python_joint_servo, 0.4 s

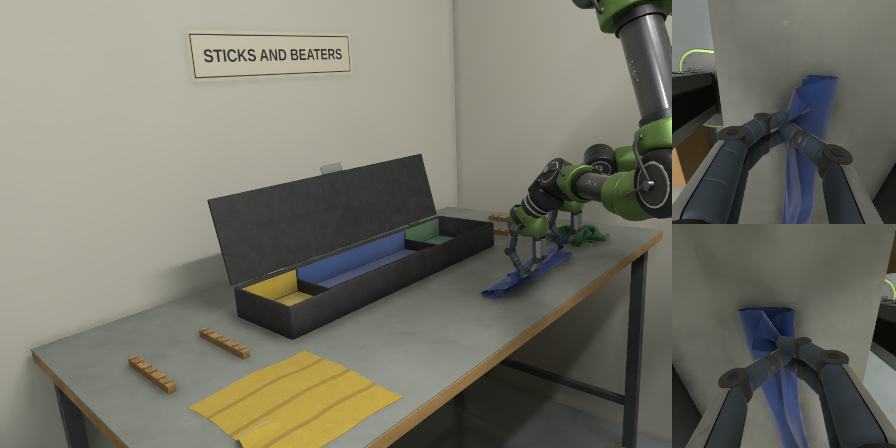R joints -23 -33 121 -22 -48 -149, 329 -155 860, 9 0 -100, -100 0 -9, 0, tips 0 1 143, 12 1 145, -12 2 145. L joints -38 -35 123 -32 -55 -131, 294 125 865, 9 0 -100, 100 0 9, 0, tips 0 4 146, 12 -5 147, -12 -4 147. Torso joints 716. Base. Camera -282 1231 1295, 72 -66 -24, -69 -72 -8
right.servo_j([-0.396, -0.568, 2.118, -0.379, -0.837, -2.592])
right.gripper.move(0.000)
right.move_thumb(0.000, 0.001, 0.143)
right.move_index(0.012, 0.001, 0.145)
right.move_middle(-0.012, 0.002, 0.145)
left.servo_j([-0.662, -0.610, 2.152, -0.562, -0.955, -2.294])
left.gripper.move(0.000)
left.move_thumb(0.000, 0.004, 0.146)
left.move_index(0.012, -0.005, 0.147)
left.move_middle(-0.012, -0.004, 0.147)
torso.move(0.716)
base.move(0.000, 0.000, 0.000)

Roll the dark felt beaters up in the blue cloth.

right.servo_j([-0.433, -0.603, 2.096, -0.438, -0.790, -2.508])
right.move_thumb(0.000, 0.024, 0.127)
right.move_index(0.012, -0.018, 0.133)
right.move_middle(-0.012, -0.017, 0.134)
left.servo_j([-0.736, -0.633, 2.096, -0.651, -0.922, -2.151])
left.move_thumb(0.000, -0.025, 0.126)
left.move_index(0.012, 0.020, 0.133)
left.move_middle(-0.012, 0.020, 0.133)
